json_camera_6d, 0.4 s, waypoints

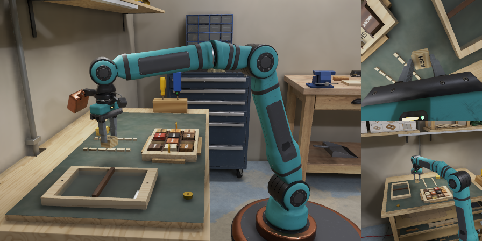R -245 55 1047, 1 96 29, -45 27 -85, 41. Base. Camera 466, -1 -96 -29
{"arm": {"position": [-0.245, 0.055, 1.047], "rotation": [0.895, 0.119, -0.429, -0.445, 0.270, -0.854], "gripper": 0.041}, "base": [0.000, 0.000, 0.000]}

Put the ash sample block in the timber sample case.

{"arm": {"position": [-0.181, 0.042, 1.089], "rotation": [0.943, -0.112, 0.313, 0.332, 0.273, -0.903], "gripper": 0.039}, "base": [0.000, 0.000, 0.000]}
